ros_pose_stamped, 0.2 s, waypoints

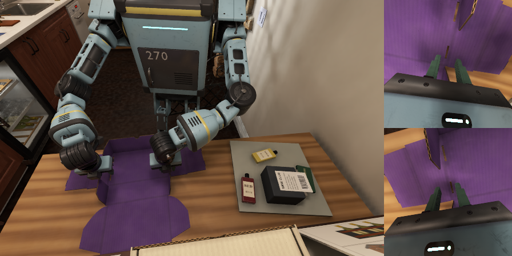R 515 -207 858, -23 -6 -97, -24 97 0, 35. L 472 37 851, -16 -4 -99, -25 97 0, 35. Base. Camera 819 153 1495, -67 -4 -74, -8 100 2
right_pose: {position: {x: 0.5149, y: -0.2066, z: 0.8583}, orientation: {x: 0.120, y: -0.985, z: 0.015, w: 0.120}}
right_gripper: {position: 0.0346}
left_pose: {position: {x: 0.4723, y: 0.0374, z: 0.8515}, orientation: {x: 0.127, y: -0.989, z: 0.010, w: 0.081}}
left_gripper: {position: 0.0350}
base: {forward: 0.0000, left: 0.0000, turn_left: 0.000}

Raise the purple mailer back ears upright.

right_pose: {position: {x: 0.5216, y: -0.2041, z: 0.8582}, orientation: {x: 0.115, y: -0.983, z: 0.019, w: 0.139}}
left_pose: {position: {x: 0.4953, y: 0.0419, z: 0.8504}, orientation: {x: 0.127, y: -0.987, z: 0.010, w: 0.099}}
base: {forward: 0.0001, left: 0.0000, turn_left: 0.000}
